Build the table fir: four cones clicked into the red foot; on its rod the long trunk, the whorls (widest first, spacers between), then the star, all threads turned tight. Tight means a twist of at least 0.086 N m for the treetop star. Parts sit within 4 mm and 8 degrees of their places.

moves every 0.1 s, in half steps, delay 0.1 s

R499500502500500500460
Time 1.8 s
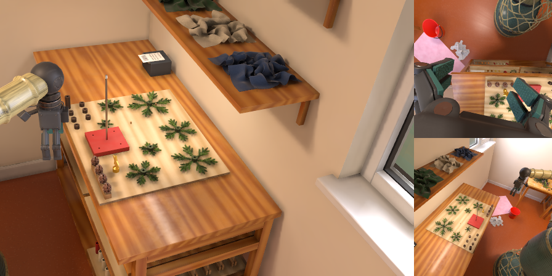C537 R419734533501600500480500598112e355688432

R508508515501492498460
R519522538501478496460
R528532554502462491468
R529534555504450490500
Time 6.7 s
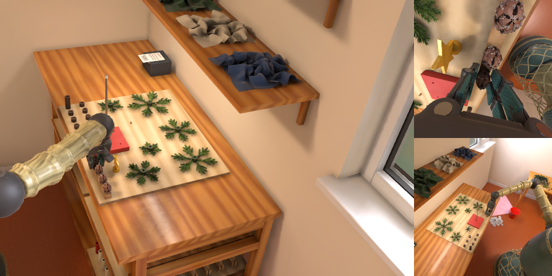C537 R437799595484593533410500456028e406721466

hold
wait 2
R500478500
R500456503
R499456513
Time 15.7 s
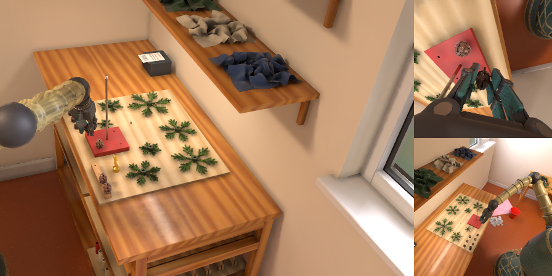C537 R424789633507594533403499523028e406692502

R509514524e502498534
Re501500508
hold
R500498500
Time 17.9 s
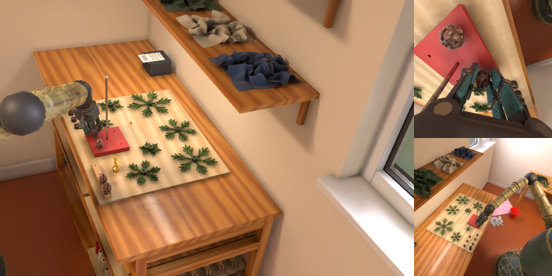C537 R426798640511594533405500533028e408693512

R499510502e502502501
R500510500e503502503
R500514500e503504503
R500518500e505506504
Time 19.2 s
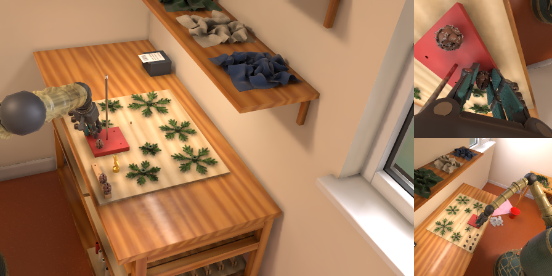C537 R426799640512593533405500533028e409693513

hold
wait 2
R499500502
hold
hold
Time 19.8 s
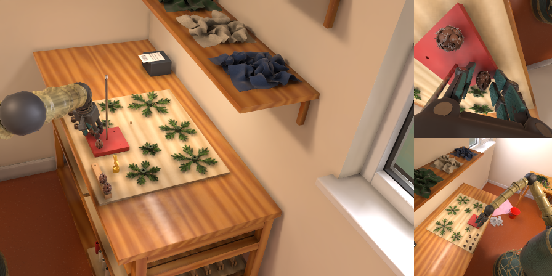C537 R426799640512593534405500533042e409693513

R496470489
R494440473500498500500
R500432449500488500500e485494423
R509448426499476502500e492522397
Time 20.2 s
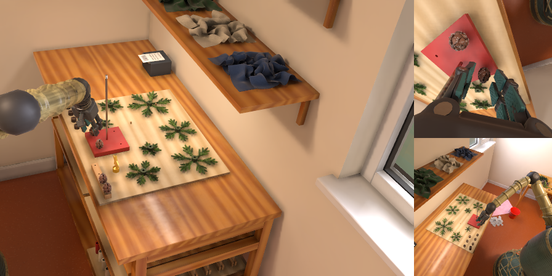C537 R425791636512593534405501531042e406690508

R528470405500468503500e494546380
R537484391502462501500e492562373
R544494387500458500500e489570379
R549502383500458500500e485570390
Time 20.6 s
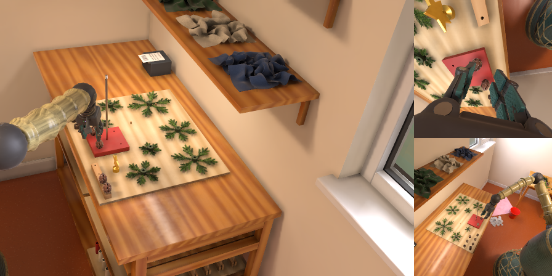C537 R431784614503593536400501507042e404698484

R549504383499458502500e481566403
R547502386499458502500e479558418
R545500388502458501500e477552426
R543502394502460501500e476544436
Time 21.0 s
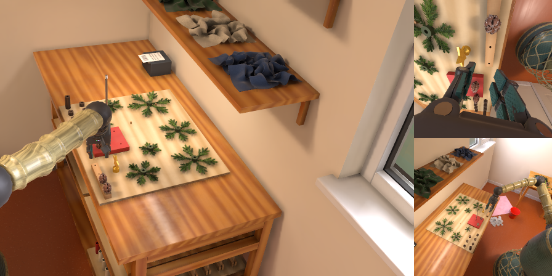C537 R442784590491593535403501475042e400712462

R533510417499470502500e485534460
R522516445497480500500e493526478
R510514474e498514490
R504504493500496500500e498502496
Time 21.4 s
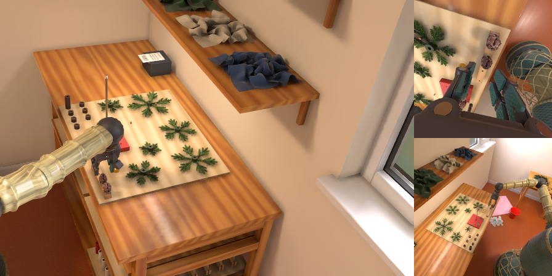C537 R448786574484593533410500457042e397720452

Re500500500
hold
R499506502
R497526500497500500500
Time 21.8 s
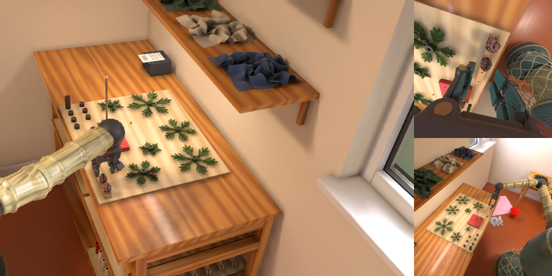C537 R449787573484593534410500456042e396721451

R497548500
R499556502
R500552500
R498530499e504518498
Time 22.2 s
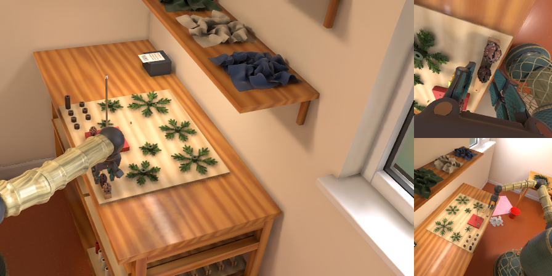C537 R448797573483593532410499456042e398723452

hold
R500500500
hold
R499500502500500500460
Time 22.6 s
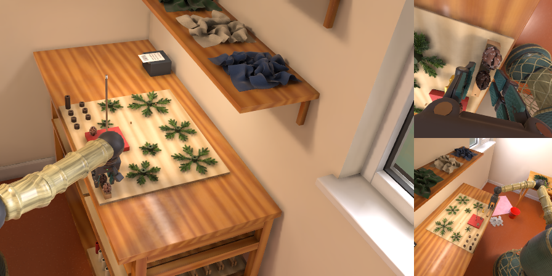C537 R448799573484593533410500456042e398725452

R499500502500500500460
R500498500500500500460
hold
hold
hold
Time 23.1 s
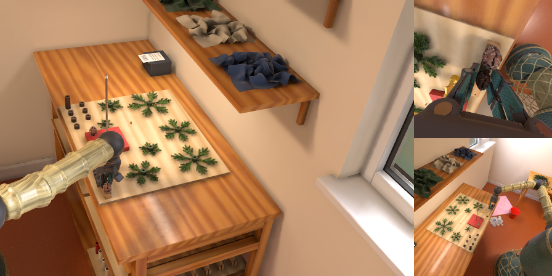C537 R448799573484593533410500456028e398725452

R499500502
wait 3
R500476500
R503454503
R515454510
R534470519498500499500
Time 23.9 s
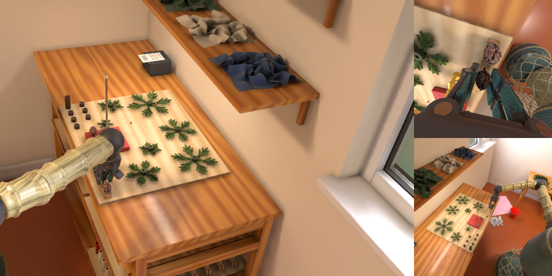C537 R448794573484593533410500456028e398723452

R562482536498498499500e533494553
R578484553498498499500e546498575
R578486572497498497500e551496593
R565488587497496497500e547494598
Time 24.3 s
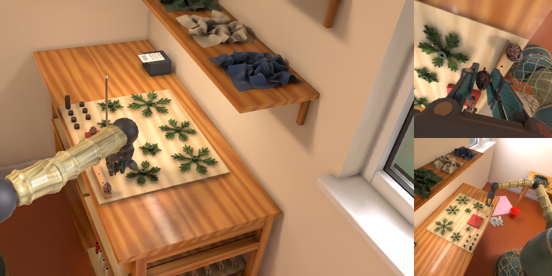C537 R460789581483593532411499455028e404721463

R530494599e541494595
R498500608500496497500e532492587
R472504611500496497500e526494579
R458506612501496498500e520494571
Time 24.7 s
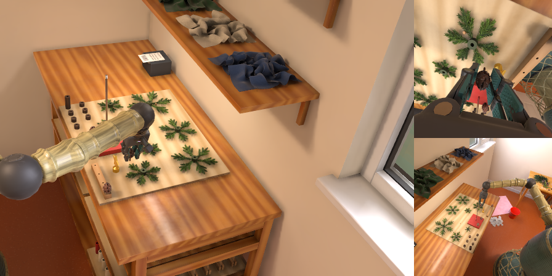C537 R468788601483594530412499452028e413720484

R450510608501496498500e517494571
R452512599501496498500e516496570
R464516575500496500500e512502553
R475518550
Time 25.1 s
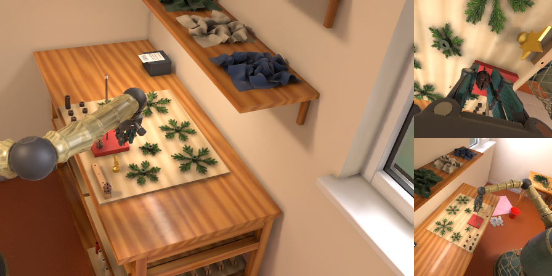C537 R458790624483594529414500449028e417718500

R486512525
hold
hold
hold
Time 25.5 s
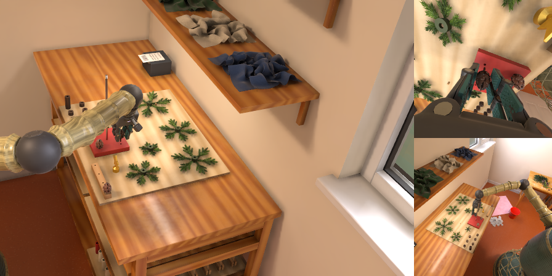C537 R455792631482594529414500448028e418719505

R503504500498500499500
R503508500
R501506498498500499500
R500502500
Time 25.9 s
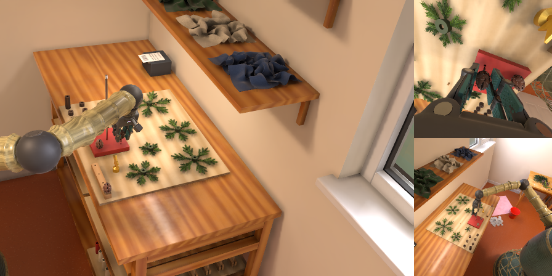C537 R455793631483594528414500448028e418719506

hold
hold
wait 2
R500500500
R500506500
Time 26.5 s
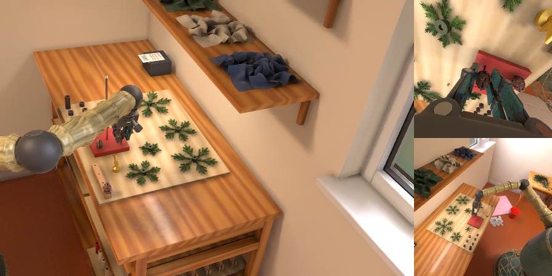C537 R455793631483595528414500448028e418719506

R498510499
R498512499
R500510500
R500510500
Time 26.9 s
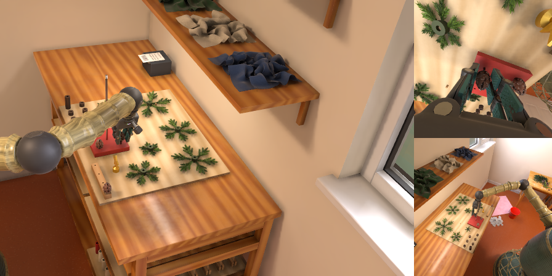C537 R455795631483595528414500448028e418719506

R500512500
R500512500
R499512502
R499510502
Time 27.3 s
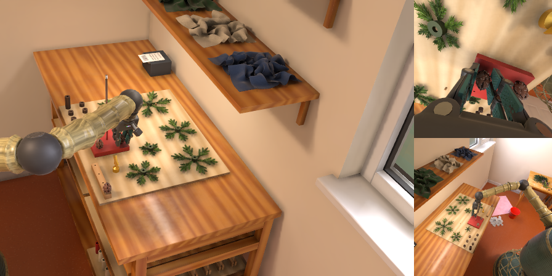C537 R455798631483594528414500448028e419720506

R500510500
R500510500
R500516500e504516498
R500520500e504516498
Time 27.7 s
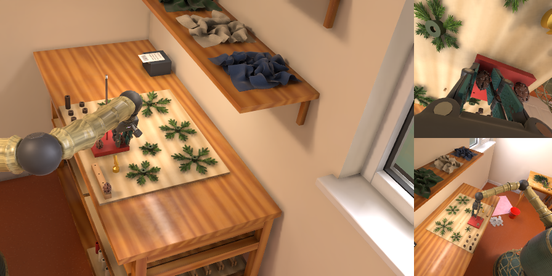C537 R455799631483594528414500448028e419721506

R500524500
R500524500
R502502501500500500500
hold
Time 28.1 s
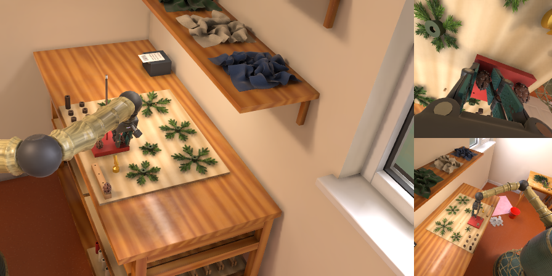C537 R455799631484594529414501448028e419722505

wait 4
R500500500
hold
hold
hold
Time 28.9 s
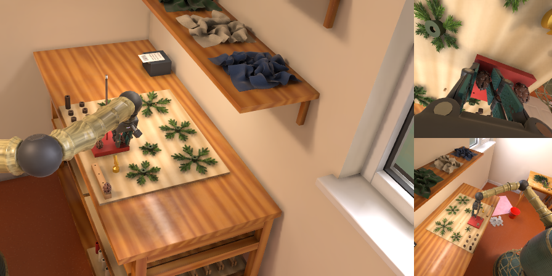C537 R455799631484594529414501448028e419722505

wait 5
R500500500500500500514
hold
hold
hold
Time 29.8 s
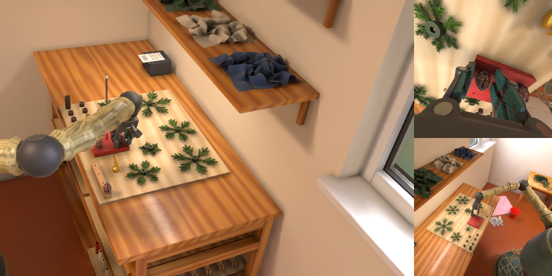C537 R455799630484594529414501448042e419722505

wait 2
R504472493499500502500
R509444481
R507434456
R501444432e480480437
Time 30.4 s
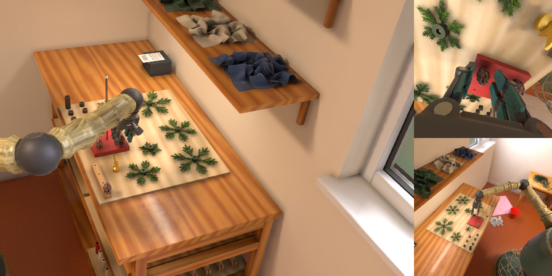C537 R456793629483594528414500448042e418719504

R497454407e475488414
R493466390502498501500e468492400
R491478380e463500393
R492494376500500503500e461510393
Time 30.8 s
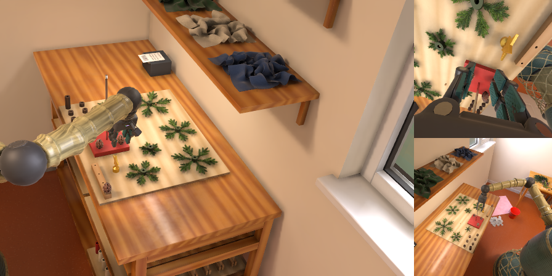C537 R456783610483594529414501448042e412715486

R495506376500500503500e458518396
R494510377502500504500e455522399
R494510380e453522405
R497510385502500501500e450524411
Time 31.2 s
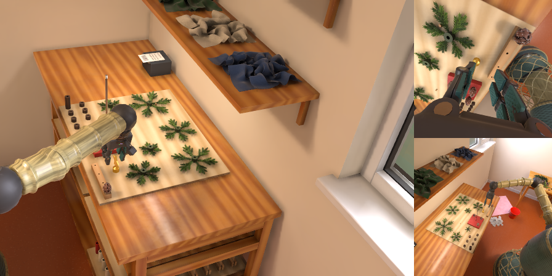C537 R455783583482594530414501448042e403718463

R496516411
R496520441500500503500
R498514475
R500506494
